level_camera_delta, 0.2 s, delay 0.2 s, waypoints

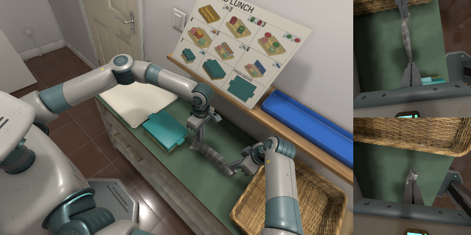R 325 707 283, -17 97 16, -69 0 -72, 2. L 192 707 408, 18 97 -17, -69 0 -73, 2. Base. Camera 825, 9 80 60, 99 -11 0

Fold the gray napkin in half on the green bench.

R437577433500501500498 L437577433500502501502 B500500500
